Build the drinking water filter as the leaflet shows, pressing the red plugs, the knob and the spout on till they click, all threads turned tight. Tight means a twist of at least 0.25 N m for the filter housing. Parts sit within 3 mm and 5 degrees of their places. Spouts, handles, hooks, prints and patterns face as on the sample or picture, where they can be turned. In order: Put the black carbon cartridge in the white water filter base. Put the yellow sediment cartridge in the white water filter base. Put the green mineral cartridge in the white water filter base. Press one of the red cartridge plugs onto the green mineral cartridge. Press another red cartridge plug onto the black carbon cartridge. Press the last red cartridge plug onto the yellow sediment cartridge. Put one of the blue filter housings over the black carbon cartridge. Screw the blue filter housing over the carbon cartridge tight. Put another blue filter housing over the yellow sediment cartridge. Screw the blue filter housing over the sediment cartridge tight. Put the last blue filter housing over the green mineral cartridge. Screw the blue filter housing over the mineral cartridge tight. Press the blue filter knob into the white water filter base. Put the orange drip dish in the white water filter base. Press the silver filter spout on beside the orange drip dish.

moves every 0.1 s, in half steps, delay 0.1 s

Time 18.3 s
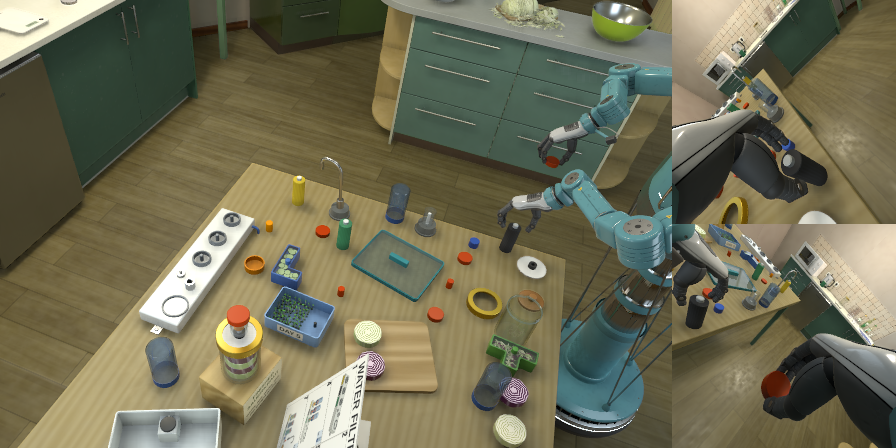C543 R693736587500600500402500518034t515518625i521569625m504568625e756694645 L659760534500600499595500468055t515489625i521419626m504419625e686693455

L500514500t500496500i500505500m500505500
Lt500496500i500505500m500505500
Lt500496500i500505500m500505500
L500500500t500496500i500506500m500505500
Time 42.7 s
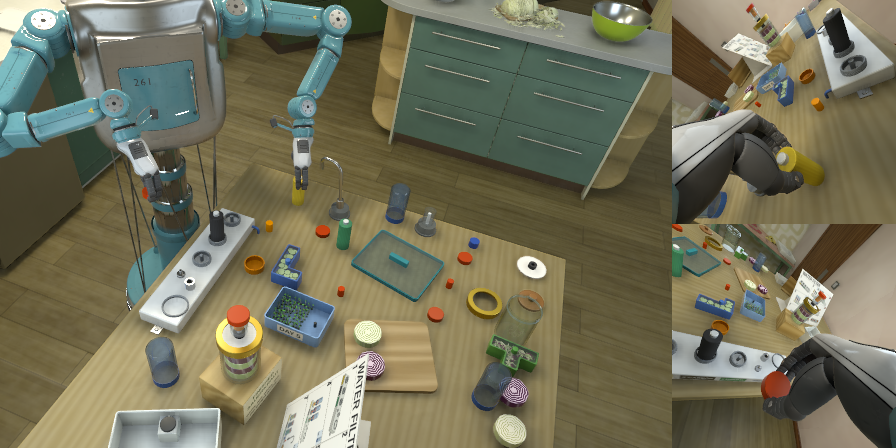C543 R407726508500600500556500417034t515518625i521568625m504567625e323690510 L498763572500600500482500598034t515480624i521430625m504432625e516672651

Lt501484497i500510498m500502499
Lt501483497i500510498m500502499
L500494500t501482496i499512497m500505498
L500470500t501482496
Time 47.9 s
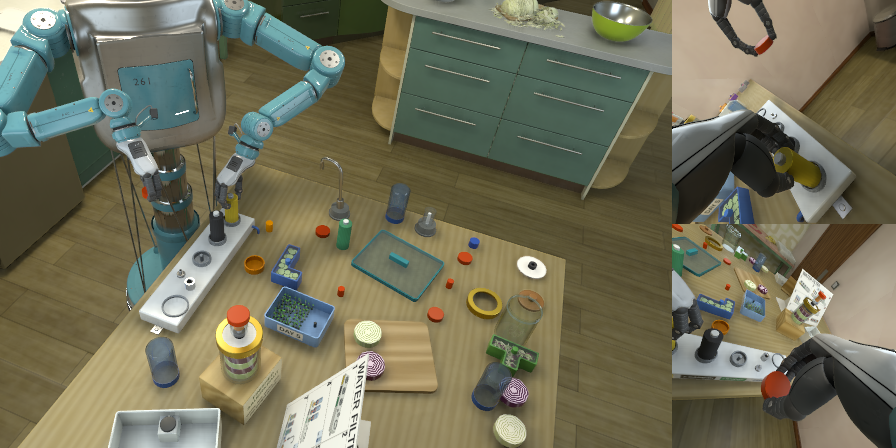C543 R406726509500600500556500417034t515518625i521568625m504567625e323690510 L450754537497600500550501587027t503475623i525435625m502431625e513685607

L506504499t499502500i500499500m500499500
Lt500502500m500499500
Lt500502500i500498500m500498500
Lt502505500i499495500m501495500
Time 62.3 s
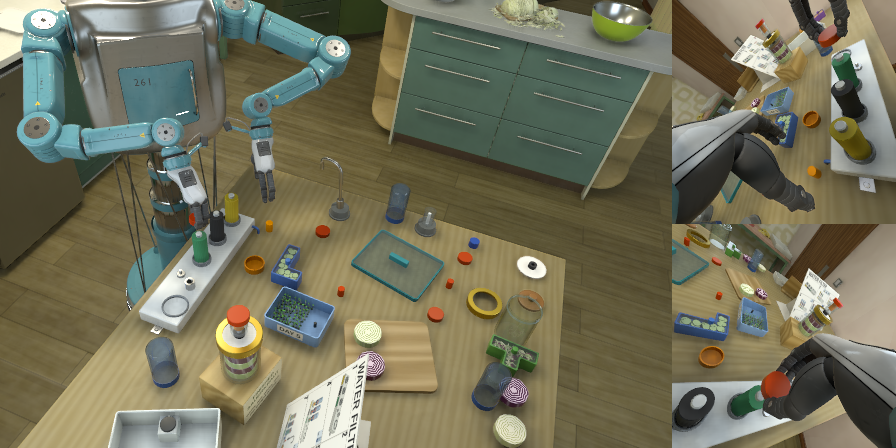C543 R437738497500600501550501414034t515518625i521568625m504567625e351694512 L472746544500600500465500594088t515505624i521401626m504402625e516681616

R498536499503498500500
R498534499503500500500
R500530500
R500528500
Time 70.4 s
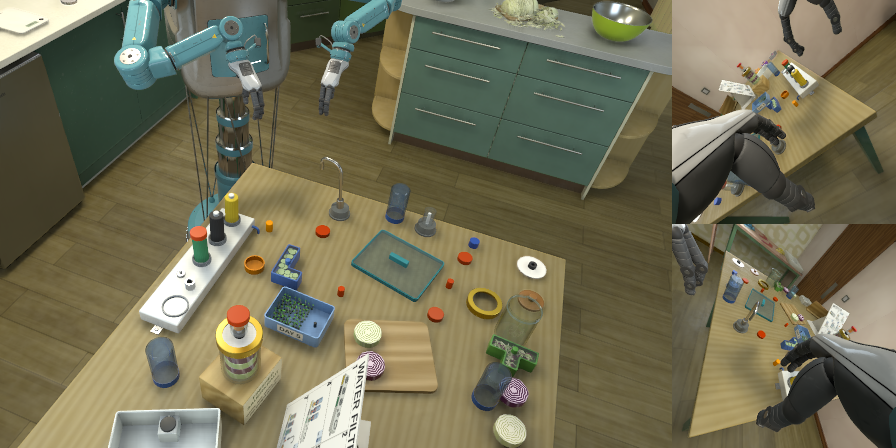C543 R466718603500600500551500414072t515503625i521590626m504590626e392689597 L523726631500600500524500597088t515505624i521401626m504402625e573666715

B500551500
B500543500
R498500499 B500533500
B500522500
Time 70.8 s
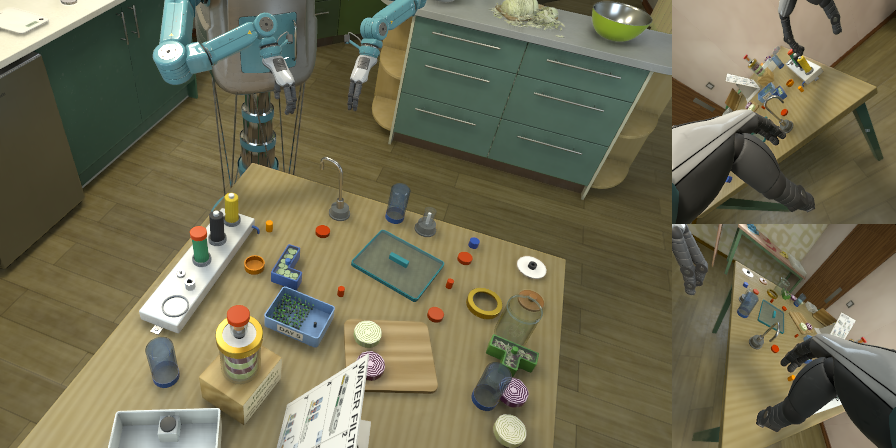C543 R486718612500600500550500414072t515503625i521590626m504590626e410689606 L543726640500600500524500597088t515505624i521401626m504402625e591666723

B500510500
B502503500
B506503500
B512507500
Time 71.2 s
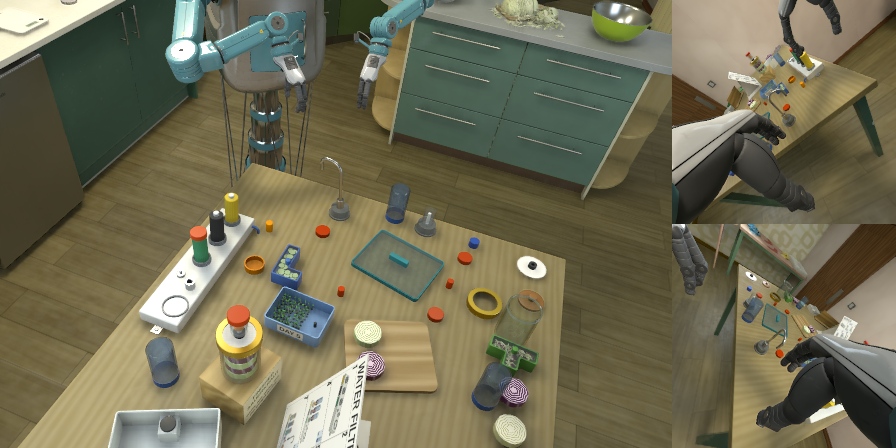C543 R490718614500600500550500414072t515503625i521590626m504590626e413689606 L547726642500600500524500597088t515505624i521401626m504402625e595666724

B519511500
B525515500
B530519500
B534522500
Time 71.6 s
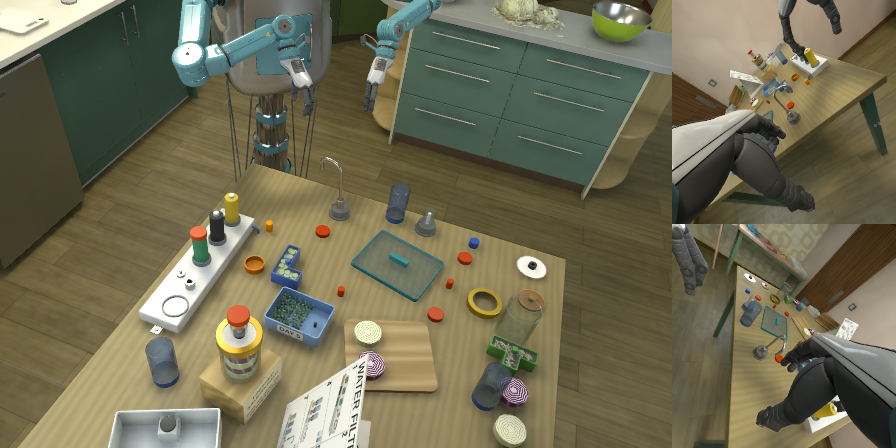C543 R499718607500600500550500414072t515503625i521590626m504590626e423689599 L556726635500600500524500597088t515505624i521401626m504402625e605666717

B539524500
B543526500
B547528500
B551531499
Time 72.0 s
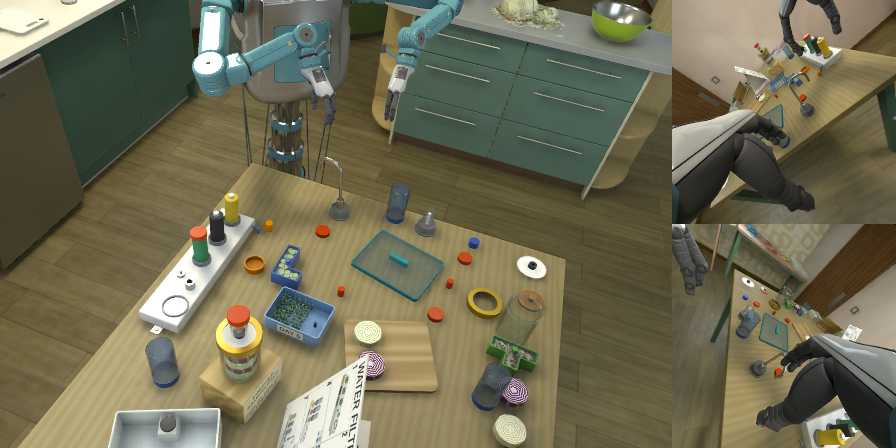C543 R516718596500600500550500414072t515503625i521590626m504590626e441689587 L573726624500600500524500597088t515505624i521401626m504402625e623666704

B554533499
B556534500
B558535500
B560536500
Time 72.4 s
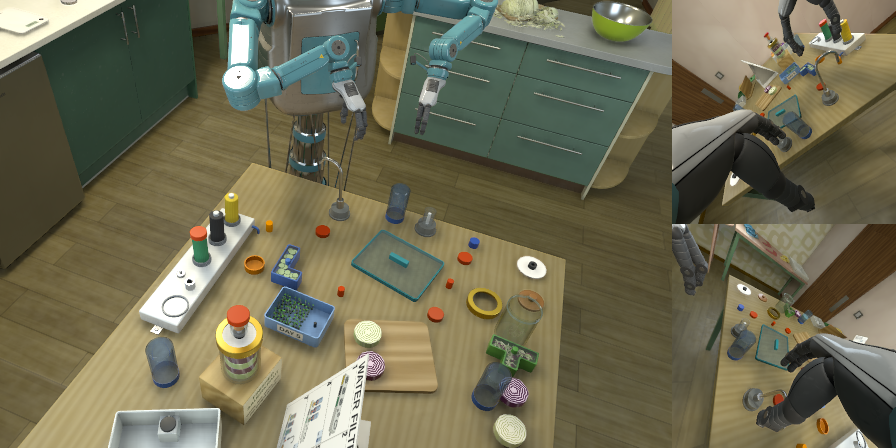C543 R540718580500600500550500414072t515503625i521590626m504590626e466689570 L597726608500600500525500597088t515505624i521401626m504402625e648666688

L500500500 B560536499
B560536499
B560536500
B559536500
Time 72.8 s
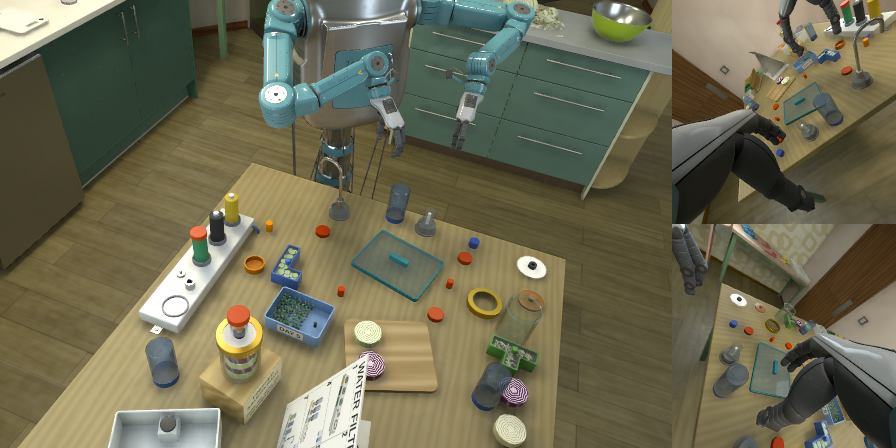C543 R566718562500600500550500414072t515503625i521590626m504590626e491689552 L623726589500600500525500597088t515505624i521401626m504402625e674666670

B557535500
B555533500
B552531499
B549529499
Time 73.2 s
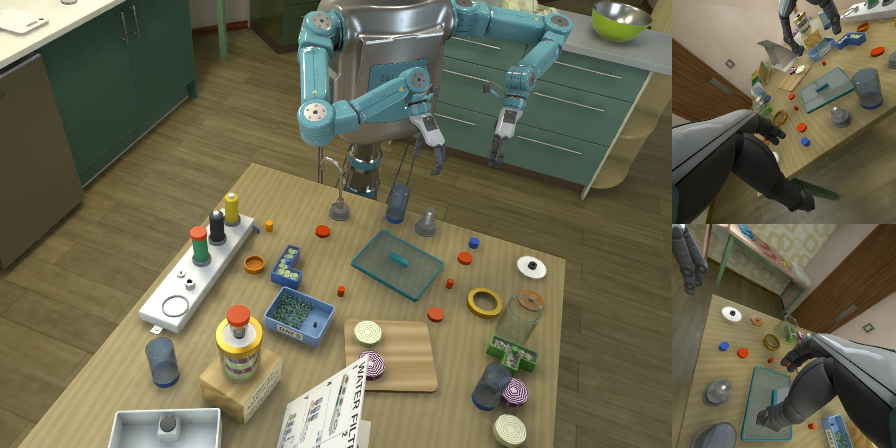C543 R588718547500600500550500414072t515503625i521590626m504590626e510689540 L645726575500600500525500597088t515505624i521401626m504402625e692666657

B545527500
B541525500
B537523500
B532520500
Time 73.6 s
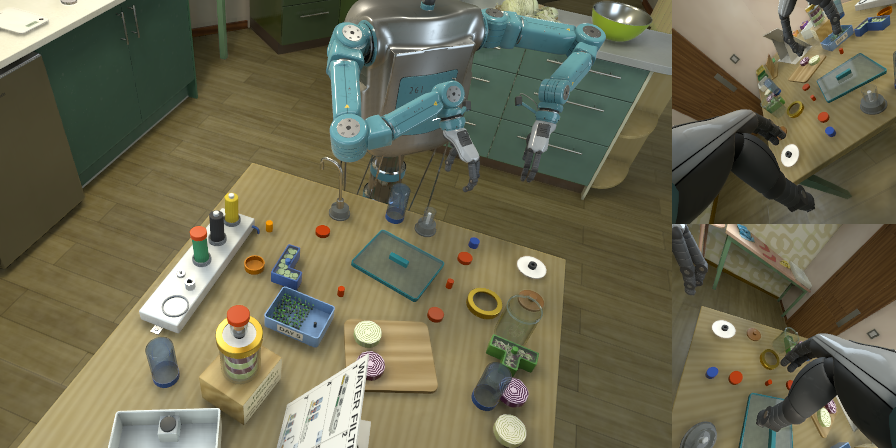C543 R607718533500600501550501413072t515503625i521590626m504590626e530689526 L664726561500600500525500597088t515505624i521401626m504402625e712666643

B527516500
B521512500
B516509500
B510506500
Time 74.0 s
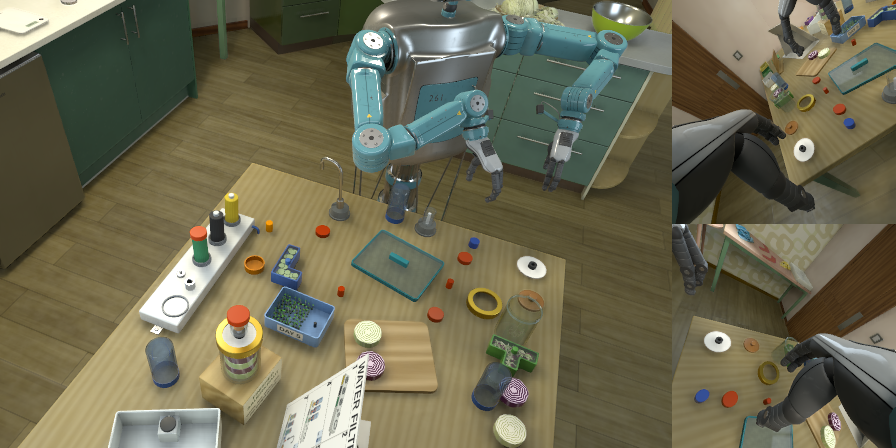C543 R620718524500600501550501413072t515503625i521590626m504590626e543689517 L677726552500600500525500597088t515505624i521401626m504402625e725666634

hold
hold
hold
hold
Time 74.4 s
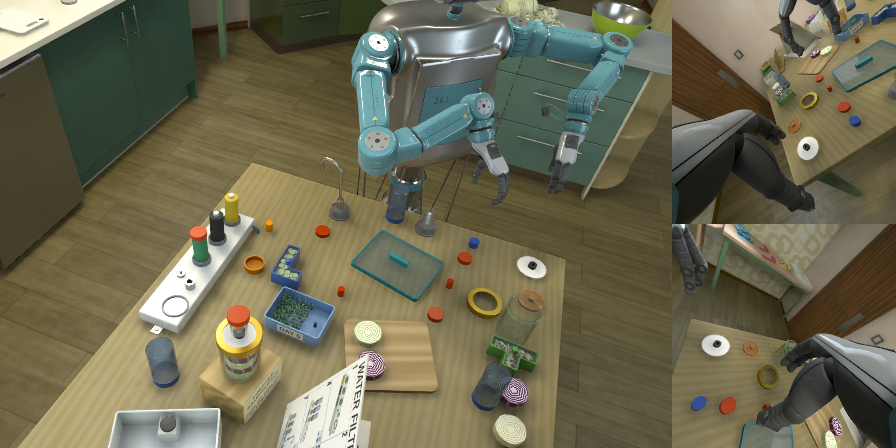C543 R621718523500600500550500413072t515503625i521590626m504590626e544689516 L678726551500600500525500597088t515505624i521401626m504402625e726666634

hold
hold
hold
hold
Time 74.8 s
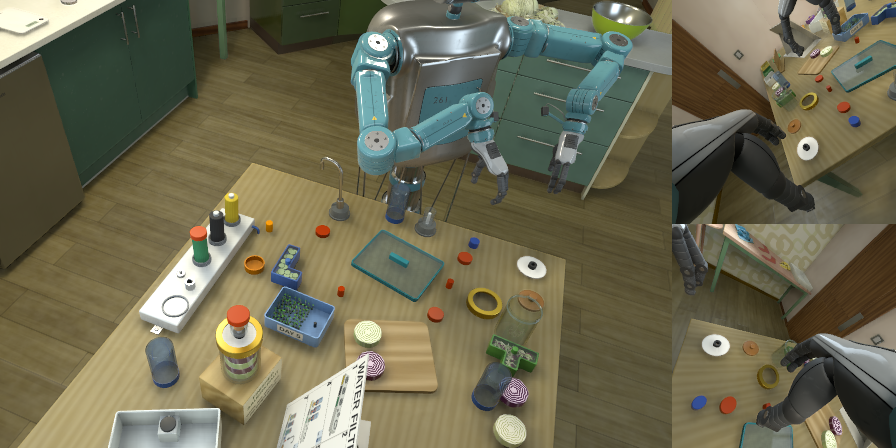C543 R622718523500600500550500413072t515503625i521590626m504590626e544689516 L679726551500600500525500597088t515505624i521401626m504402625e726666633

R501530498
R505564496
R506590495
R506600495
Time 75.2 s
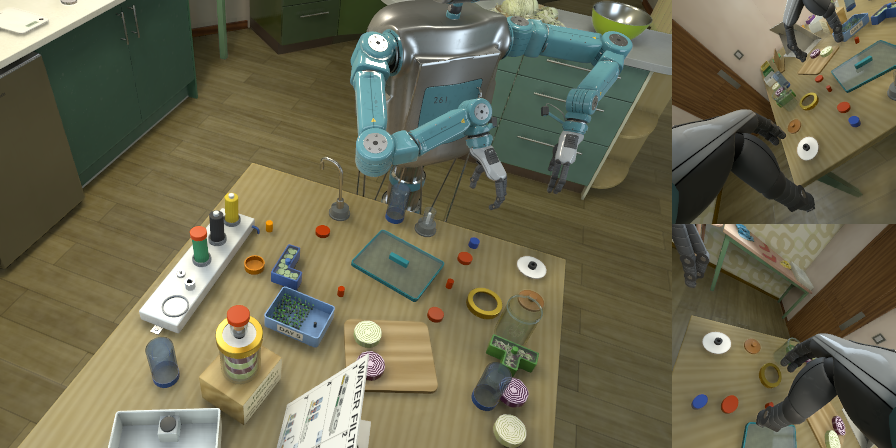C543 R622727523500600501550501413072t515503625i521590626m504590626e542695519 L679726551500600500525500597088t515505624i521401626m504402625e726666633

R506606495e487540520
R506606495e491538521
R506606495e494540524
R508604496e499538524
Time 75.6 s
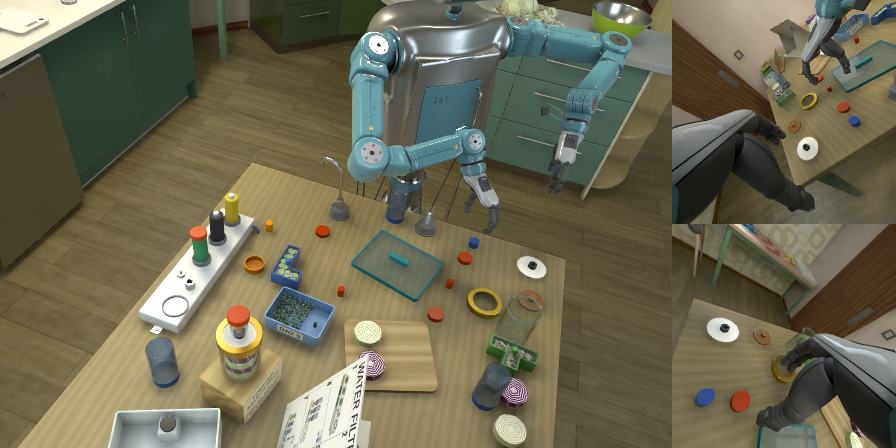C543 R624749521500600501550501413072t515503625i521590626m504590626e540703523 L679726551500600500525500597088t515505624i521401626m504402625e726667633

R506592495498500499500
R505576496
R504544498
R501514498
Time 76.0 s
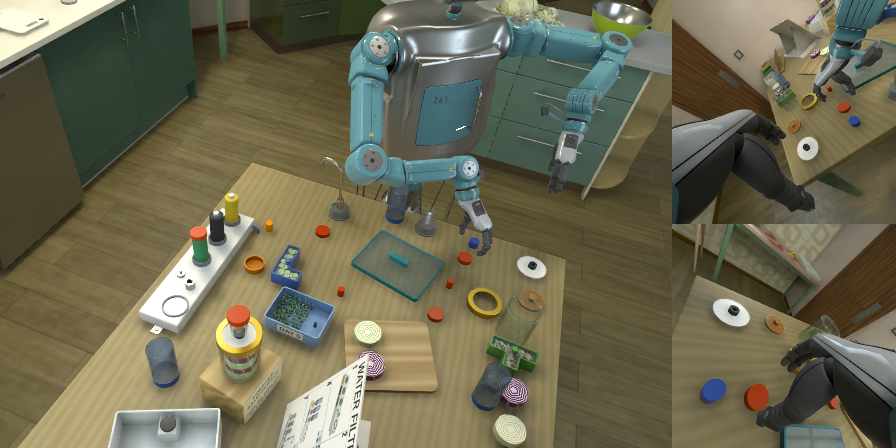C543 R625768521500600500550500413072t515503625i521590626m504590626e541709528 L679726551500600500525500597088t515505624i521401626m504402625e726666633

hold
hold
hold
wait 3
R499518502t500504500i500498500m500495500
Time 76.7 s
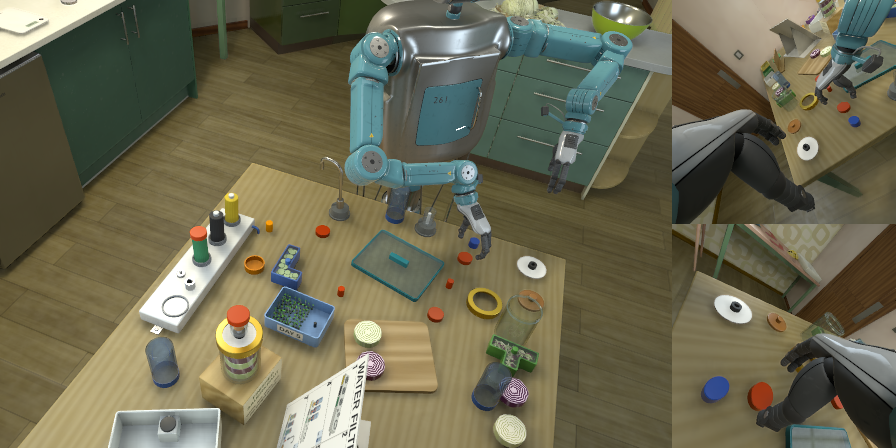C543 R625768520500600500550500413072t515503625i521590626m504590626e541709528 L679726551500600500525500597088t515505624i521401626m504402625e726666633

R498538503
R498546503t500504500m500495500
R497544500t500504500i500498500m500495500
R497538500t500504500m500495500e502508507
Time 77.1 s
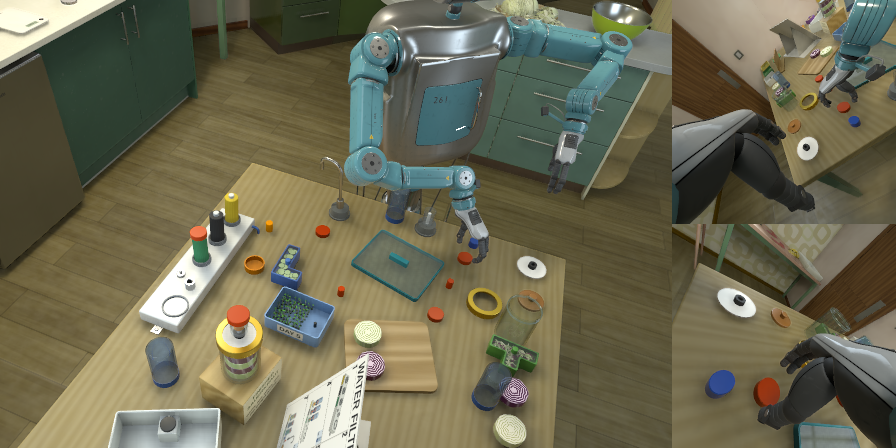C543 R625774521500600500550500413066t516506625i521589626m504586626e541712530 L679726551500600500525500597088t515505624i521401626m504402625e726666633

R499528502t500504500i500498500m500495500
R500514500t499504500i500497500m500494500
Rt499504500m500494500
Rt500504500i500498500m500494500
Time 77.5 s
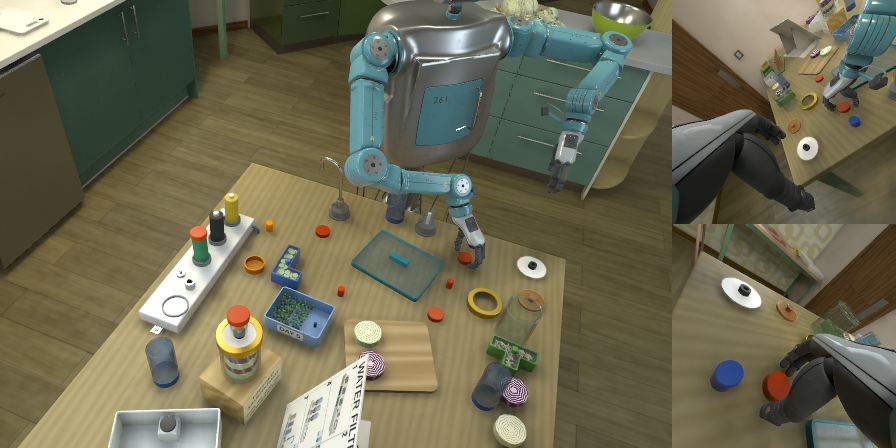C543 R624781521500600500550500413057t515511625i521586626m505579626e541713531 L679726551500600500525500597088t515505624i521401626m504402625e726666633

Rt500504500i500497500m500494500
Rt500504500m500494500
Rt500504500i500497500m500494500
Rt500504500i500496500m500494500
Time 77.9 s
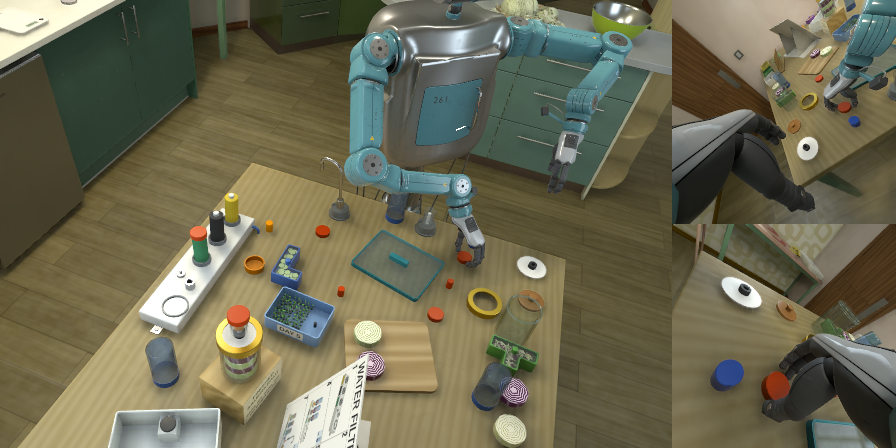C543 R624781521500600500550500413046t515516625i521583626m505571626e541713531 L679726551500600500525500597088t515505624i521401626m504402625e726666633

Rt500499500m500499500
Ri500495499m500500499
Ri500494500
Ri500494500
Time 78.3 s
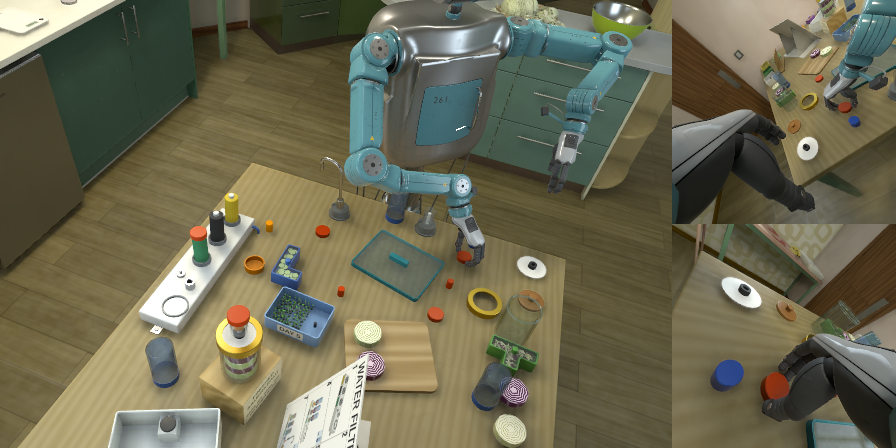C543 R624781521500600500550500413043t515515625i521577625m505570626e541713531 L679726551500600500525500597088t515505624i521401626m504402625e726666633

Ri500495500
Ri500494500
Ri500494500
R500494500i500494500
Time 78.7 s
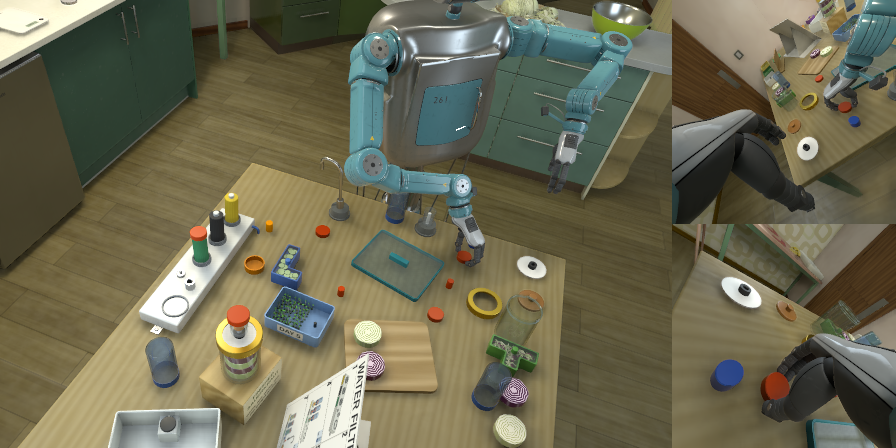C543 R624781521500600500550500413040t515515625i521570626m505570625e541713531 L679726551500600500525500597088t515505624i521401626m504402625e726666633

R500470500t500505499i500497499
R497440498t501514498i500494498m500496499
R481418495t501521496i500490497m500494498
R462410491t502521496i500487496m500494498e458458470
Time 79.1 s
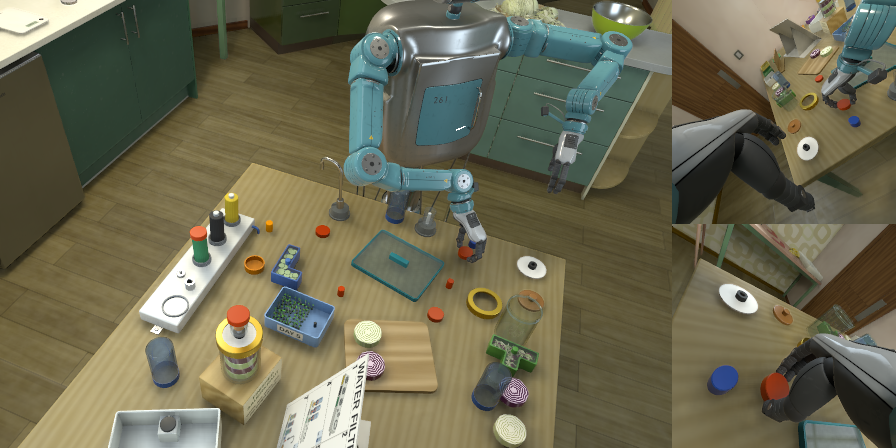C543 R624772521500600500550500413037t515517624i521569625m504569625e538710528 L679726551500600500525500597088t515505624i521401626m504402625e726666633

R437420487502508501500t502521496i499486496m500493498e441456475
R418436482502516501500i499486496m500492498e427462486
R405454479500518500500e416468498
R399466477500518500500m500493498e408468507
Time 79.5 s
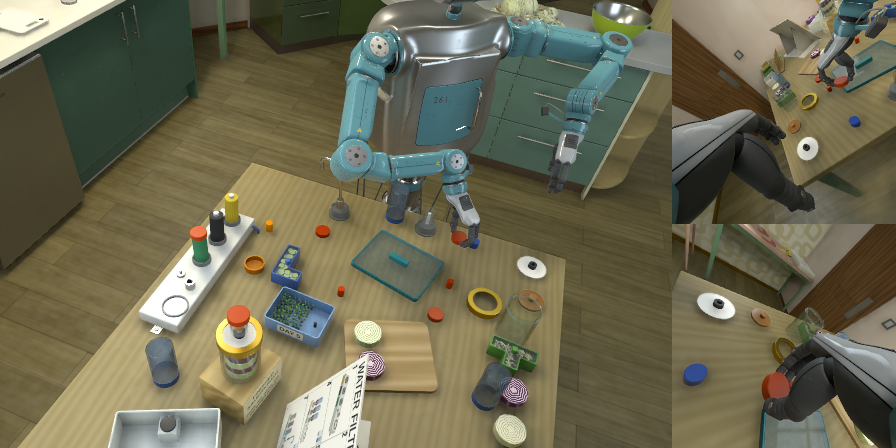C543 R612757518500600500545500411035t515517624i521568625m504568625e528703525 L679726551500600500525500597088t515505624i521401626m504402625e726666633

R394476476502520501500e408464514
R394482476502518501500e407460522
R393484478499518502500e408454527
R393484478499518502500
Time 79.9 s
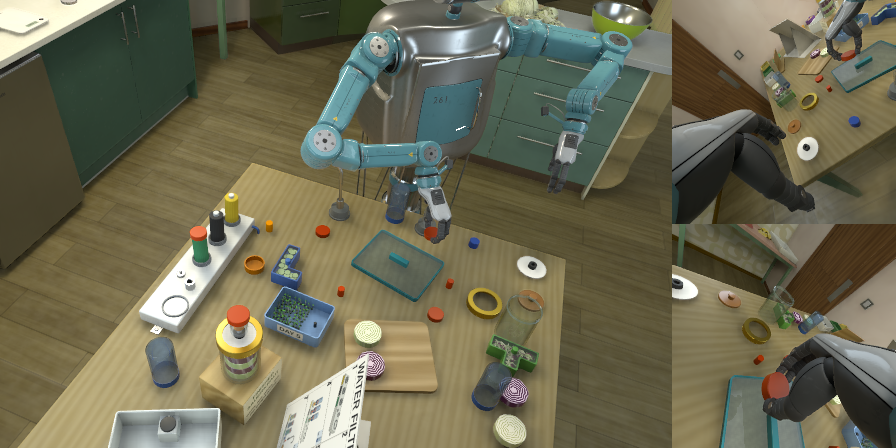C543 R587751513500600500531500405035t515517624i521568625m504568625e503693529 L679726551500600500525500597088t515505624i521401626m504402625e726667634

R394484476500518500500
R395484479500516500500
R394484481502516501500
R394484483502518501500
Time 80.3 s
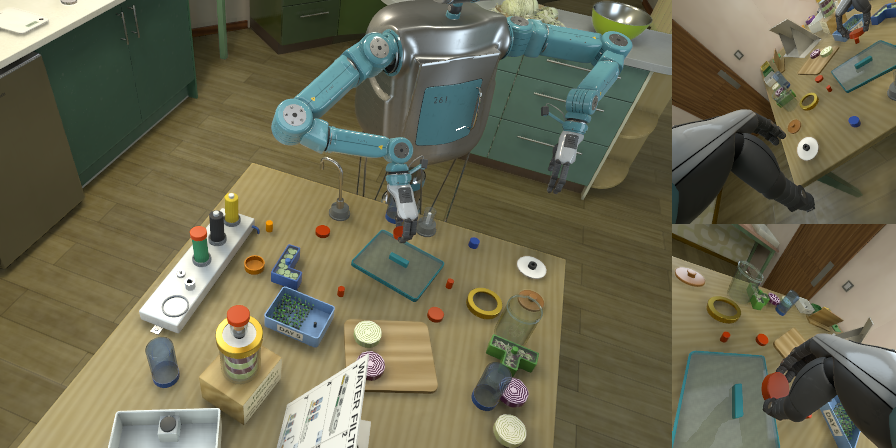C543 R567748508501600500520500402035t515517624i521568625m504568625e489684536 L679726551500600500525500597088t515505624i521401626m504402625e726666634

R393482488500518500500
R392482489499518502500
R391484494499518502500
R392484495500518500500
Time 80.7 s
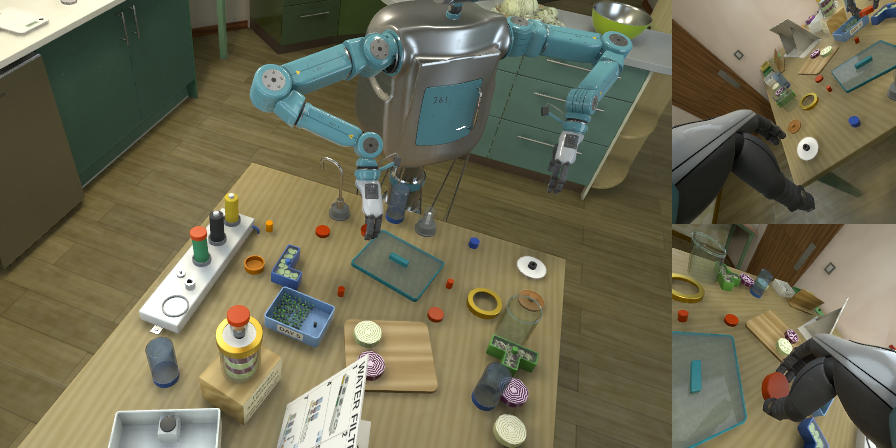C543 R541744505500600500506500400035t515517624i521568625m504568625e474665553 L679726551500600500525500597088t515505624i521401626m504402625e726666634

R392482499502518501500
R392482502502518501500e478436571
R392482505500518500500
R393484508500516500500
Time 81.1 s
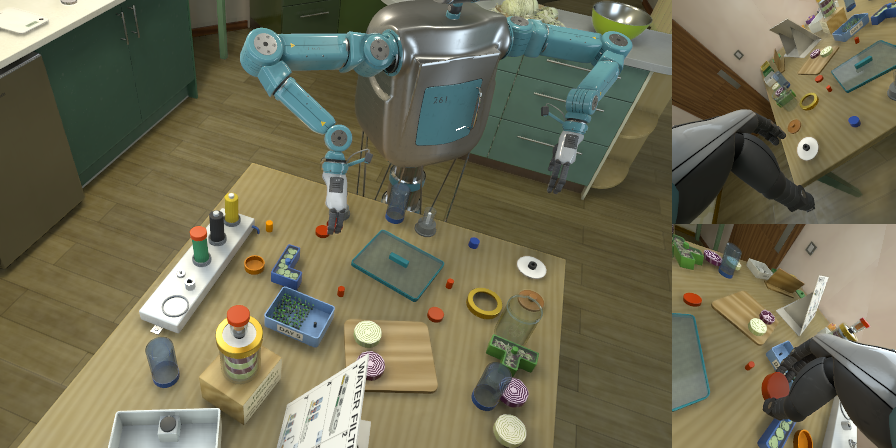C543 R518740505500600500493500400035t515517624i521568625m504568625e469651568 L679726551500600500525500597088t515505624i521401626m504402625e726666633

R392484512500516500500
R392484515500518500500
R392482518500518500500
R392482518499518502500
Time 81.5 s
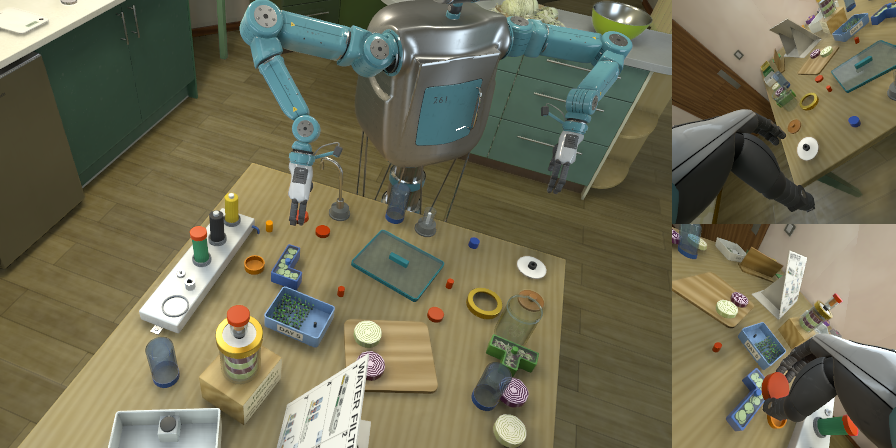C543 R495736508500600500480500402035t515517624i521568625m504568625e470640580 L679726551500600500525500597088t515505624i521401626m504402625e726666633

R392484518500518503500
R392484518502516501500
R392484518500518500500
R395486517500520500500
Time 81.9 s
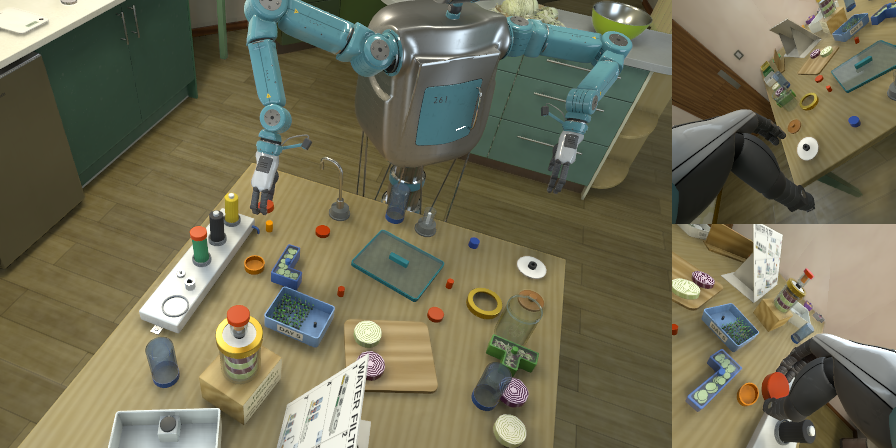C543 R475733511500600500469500405035t515517624i521568625m504568625e471634584 L679726551500600500525500597088t515505624i521401626m504402625e726666633

R395492517500522500500
R398498517500522500500
R419512513500516500500
R441524510500510503500
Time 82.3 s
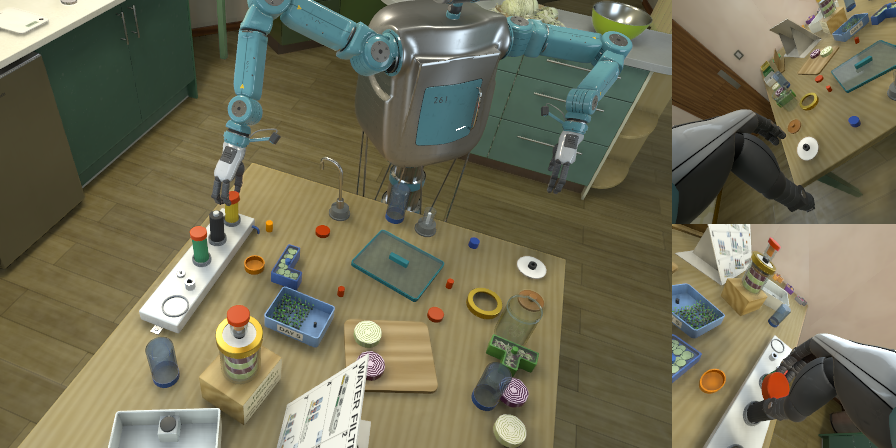C543 R450732515500600500454500411035t515517624i521567625m504568625e473631583 L679726551500600500525500597088t515505624i521401626m504402625e726666633

R471520505499506502500
hold
R500500500
hold
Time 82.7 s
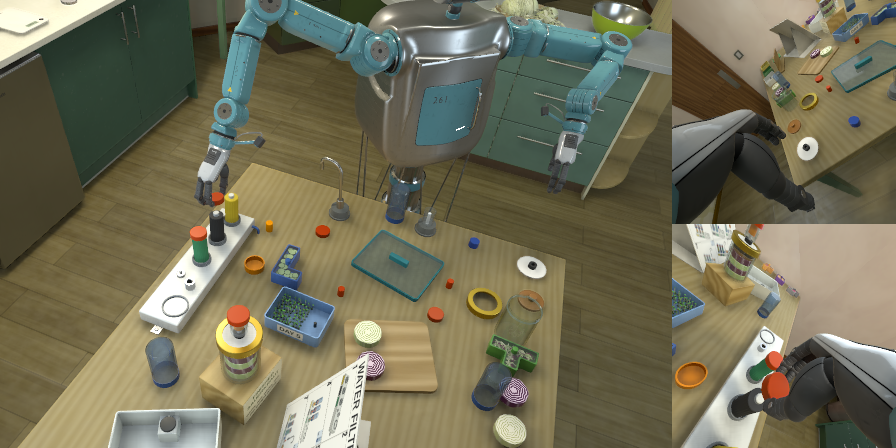C543 R444735516500600500451500413035t515517624i521567625m504568625e472634584 L679726551500600500525500597088t515505624i521401626m504402625e726666633

hold
hold
hold
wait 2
R500514500i499487497m501492497
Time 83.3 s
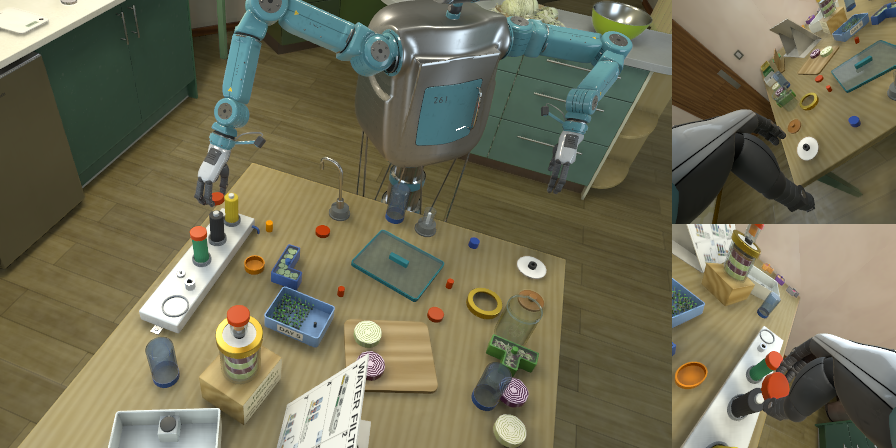C543 R444735516500600500451500413035t515517624i521567625m504568625e472634584 L679726551500600500525500597088t515505624i521401626m504402625e726666633

R499530502502500501500
R499538502
R498536503
R498532503
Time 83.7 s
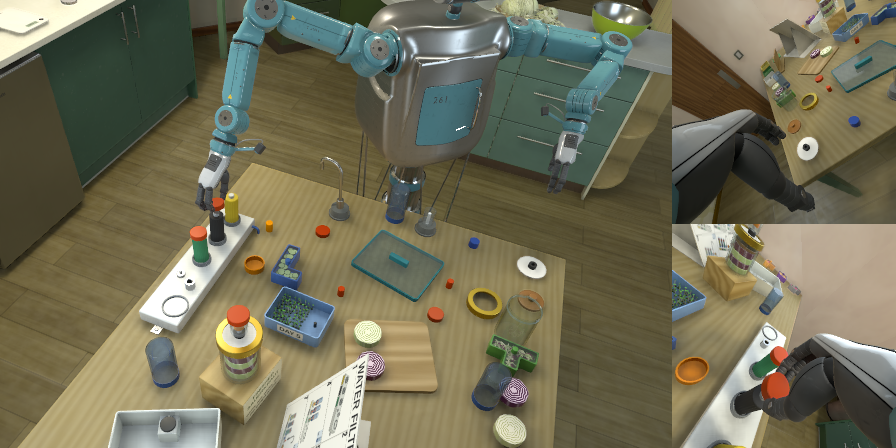C543 R444742516499600500451500413035t515517624i521567625m505568625e469640584 L678726551500600500525500597088t515505624i521401626m504402625e726666633

R498530503500500503500
R499528502
R500522500
R502512501
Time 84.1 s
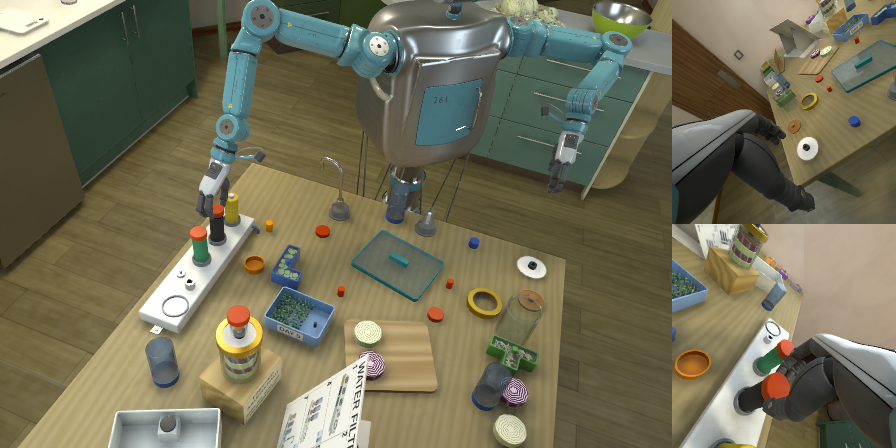C543 R444747517498600500451499413035t515517624i521567625m505568625e468645585 L679726551500600500525500597088t515505624i521401626m504402625e726666633

hold
hold
R500502500
R500504500t502526494i499485495m500492497
R500508500t503539487i499477491m500488495
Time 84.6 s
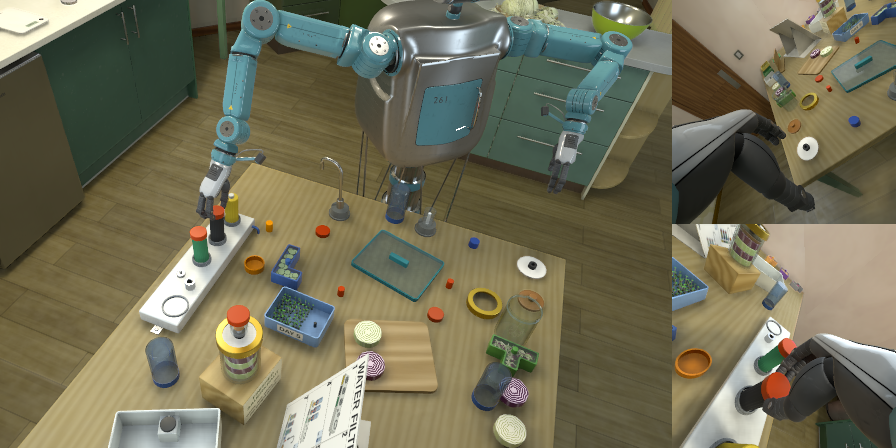C543 R444748517498600500451499413035t515517624i521567625m505568625e467646585 L679726551500600500525500597088t515505624i521401626m504402625e726666633

R498514499t504542486i499475490m500486495
R498518499t504542485i499474490m501486495
R498520499m501486495
R498526499
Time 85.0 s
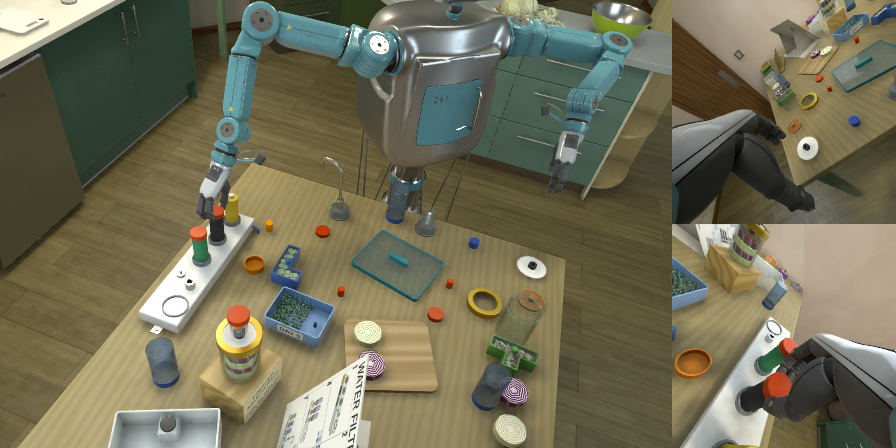C543 R444749517498600500451499413032t515519624i521566625m505567624e467647585 L679726551500600500525500597088t515505624i521401626m504402625e726666633

R498530499
hold
hold
hold
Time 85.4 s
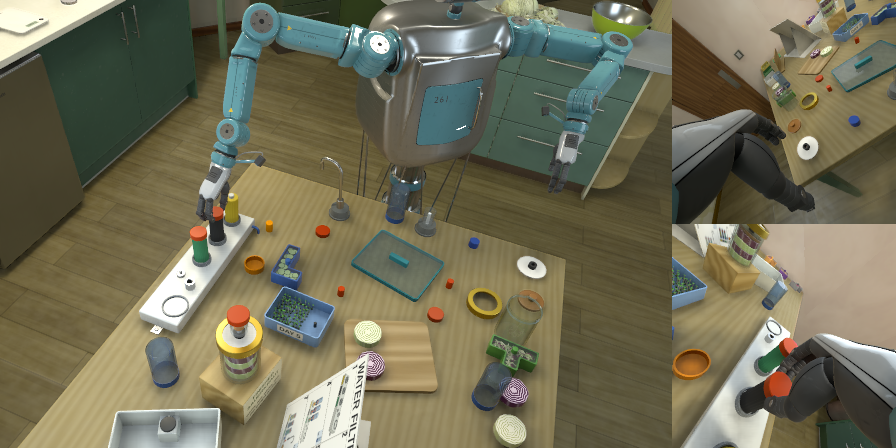C543 R444749516498600500450499413032t515519624i521566625m505567624e467648584 L679726551500600500525500597088t515505624i521401626m504402625e726666633

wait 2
R500514503t502522495i499487496m500493498
R500504503t500499500i500499500m500499500
R499502502i500501500m500501500
Rt500499500i500501500
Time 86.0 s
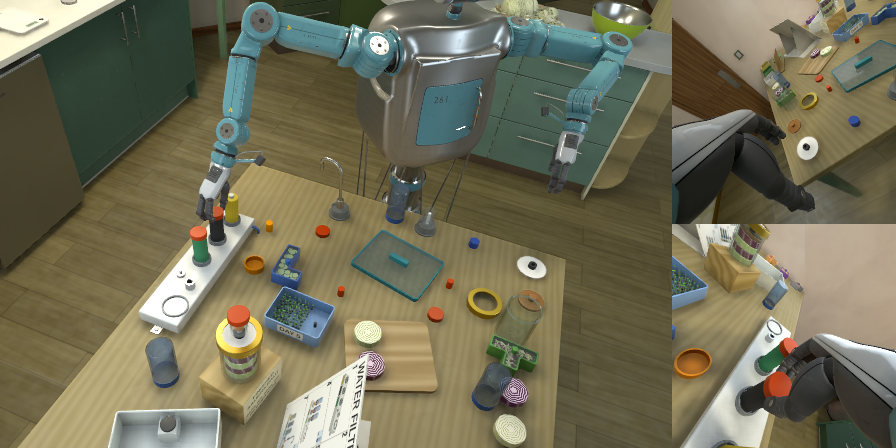C543 R444749516498600501451500413036t515517624i521568625m505568625e467647584 L679726551500600500525500597088t515505624i521401626m504402625e726667633

Rt500499500i500501500m500502500
R500502500t500498500i500502500m500502500
Rt500494500i500510500m500510500
R501496498t500493500i500516500m500513500
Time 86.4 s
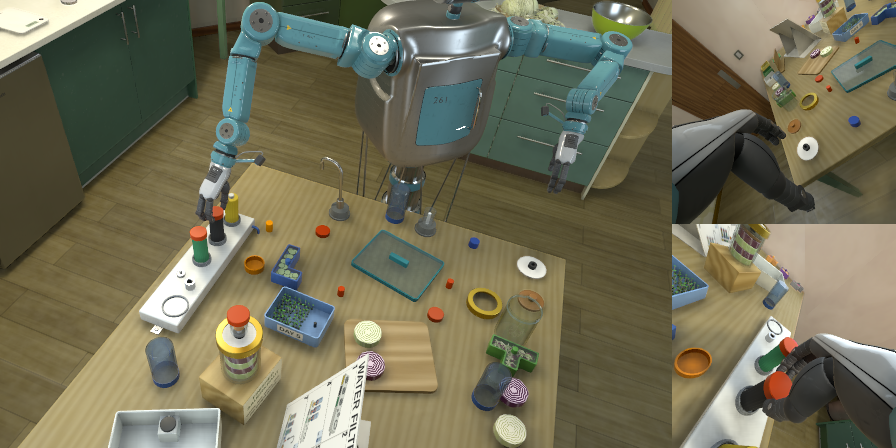C543 R444749517498600501451500413040t515515624i522570625m505571625e467648585 L679726551500600500525500597088t515505624i521401626m504402625e726666633

R504470498t500496500i500511500m500510500
R514446495
R549452485500494500500
R585474472500490500500
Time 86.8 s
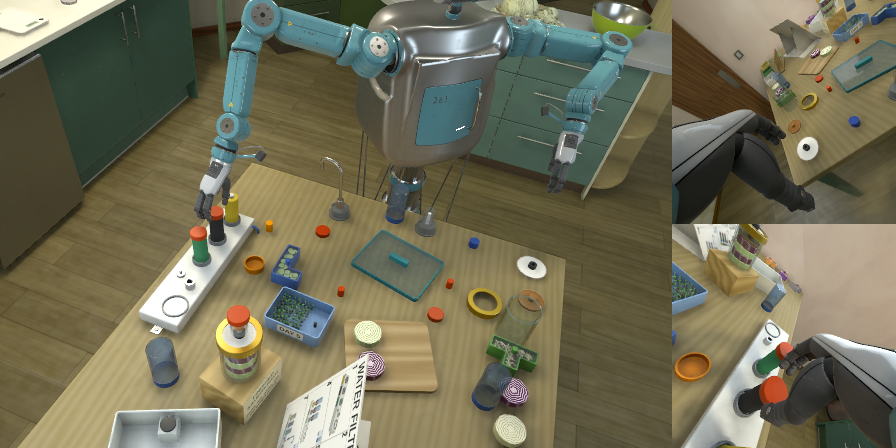C543 R445743516498600500451499413057t515510624i522583625m504582625e468642585 L678726551500600500525500597088t515505624i521401626m504402625e726666633

R604492464501488498500
R609504463500486497500
R608512465498484499500
R608514465500484500500
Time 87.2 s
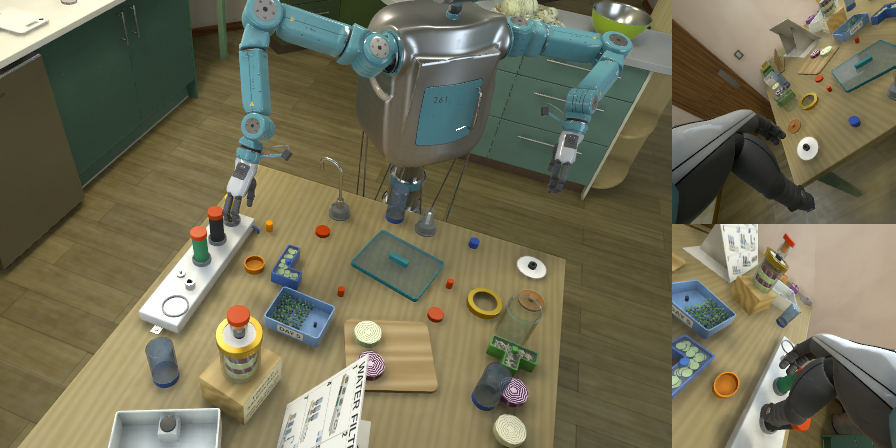C543 R468741509499600500460500408058t515510624i522583625m504583625e468644582 L679726551500600500525500597088t515505624i521401626m504402625e726666633

R607514464500486500500
R608516465501488498500
R608514465501486498500
R607514464500486500500
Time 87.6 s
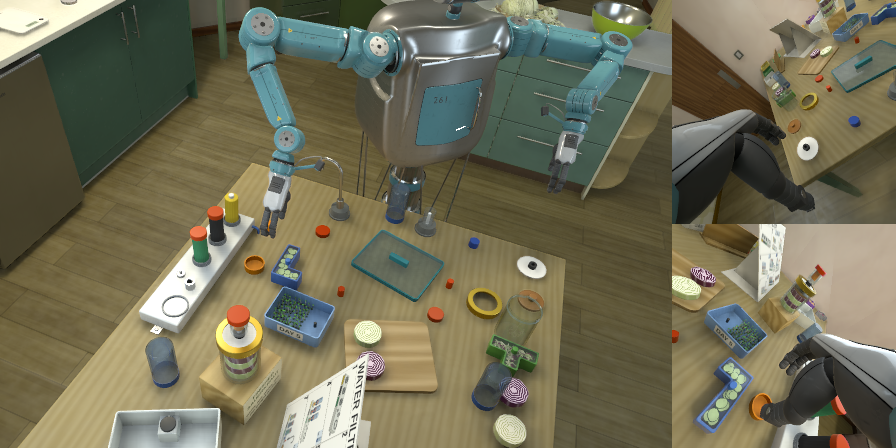C543 R491744501499600501469500405058t515510624i522583625m504583625e468652571 L679726551500600500525500597088t515505624i521401626m504402625e726666633

R607514464498486499500
R608514465498486499500
R607514467500486500500
R607514467500488500500
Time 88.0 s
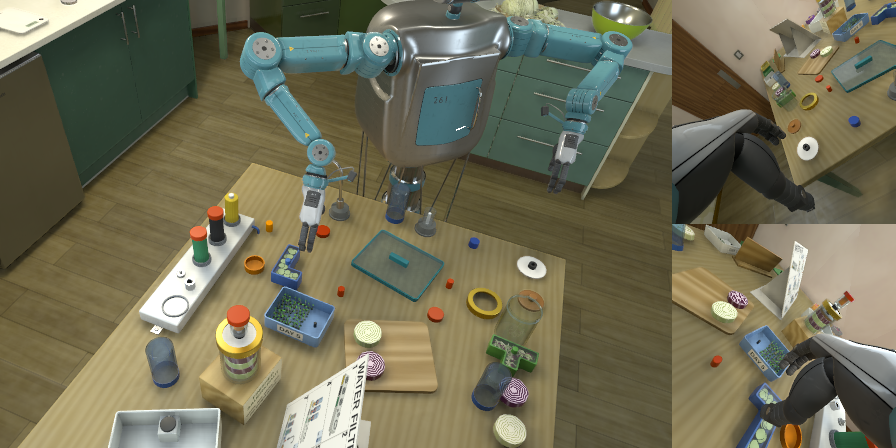C543 R514747494499600500479500402058t515510624i522583625m504583625e472662557 L679726551500600500525500597088t515505624i521401626m504402625e726666633

R607516464501488498500
R608516465501486498500
R607514464498486499500
R605514465498486499500
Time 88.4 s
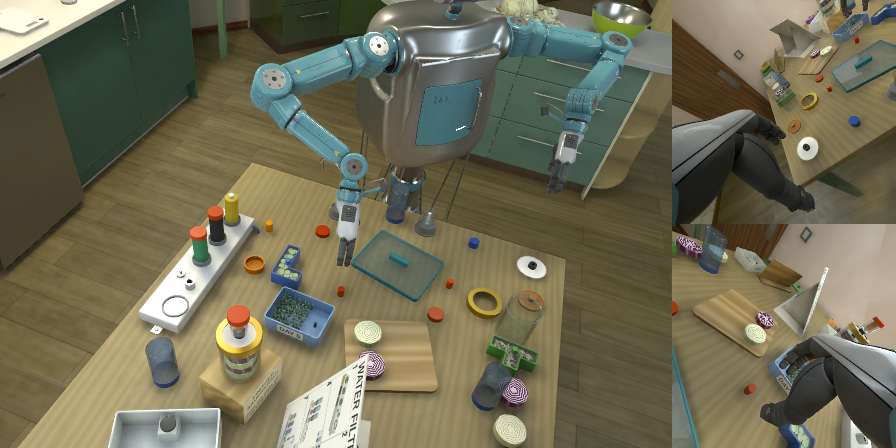C543 R534750487499600501488501401058t515510624i522583625m504583625e479671545 L679726551500600500525500597088t515505624i521401626m504402625e726666633

R607514467500486500500
R608514465500486500500e575538439
R607514464498488499500
R605514465498488499500
